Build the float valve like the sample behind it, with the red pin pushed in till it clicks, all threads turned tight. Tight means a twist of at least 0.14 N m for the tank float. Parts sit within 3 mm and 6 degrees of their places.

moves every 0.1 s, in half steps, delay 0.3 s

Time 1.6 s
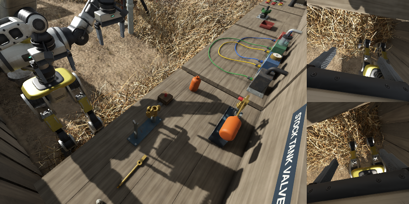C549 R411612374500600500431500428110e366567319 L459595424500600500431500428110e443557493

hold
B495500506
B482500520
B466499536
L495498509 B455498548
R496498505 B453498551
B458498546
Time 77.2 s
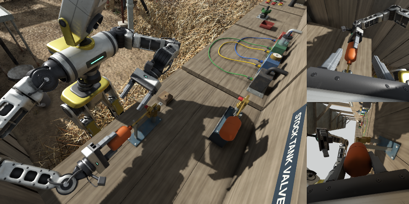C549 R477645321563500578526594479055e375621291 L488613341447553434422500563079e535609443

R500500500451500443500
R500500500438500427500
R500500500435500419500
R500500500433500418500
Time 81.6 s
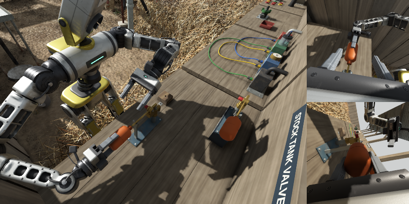C549 R477645321563500578514402489056e374630294 L488613341447553434422500563079e535609443

R500500500566500584500
R500502500567500582500
R500502500567500582500
R500500500567500582500
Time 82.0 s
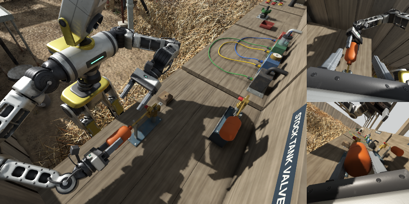C549 R477645321563500578565445447056e374625293 L488613341447553434422500563079e535609443

R500500500567500582500
R500500500567500582500
R500500500567500582500
R500500500565500581500
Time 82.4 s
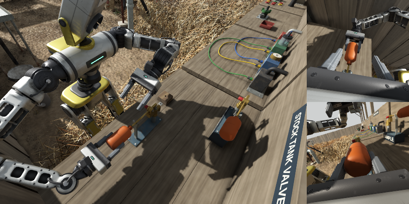C549 R477645321563500578575523439056e375623292 L488613341447553434422500563079e535609443

R500500500554500566500
R500500500538500547500
R500500500520500525500
hold
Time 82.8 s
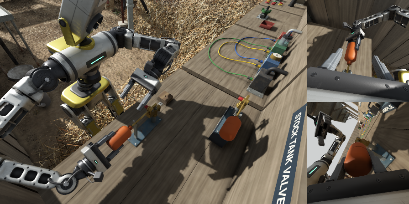C549 R477645321563500578541585467056e376621291 L488613341447553434422500563079e535609443

hold
R500500500486500482511
R500500500469500462500
R500500500451500443500
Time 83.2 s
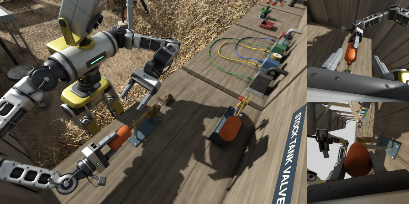C549 R477645321563500578526594478056e376621291 L488613341447553434422500563079e535609443

R500502500439500425500
R500500500433500418500
R500500500433500418500
R500500500433500418500
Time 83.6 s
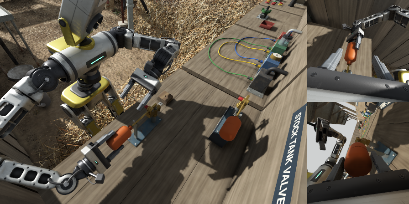C549 R477645321563500578555570455067e375622291 L488613341447553434422500563079e535609443

R500500500433500418500
R500500500433500418500
R500500500431500418500
R500500500431502418500
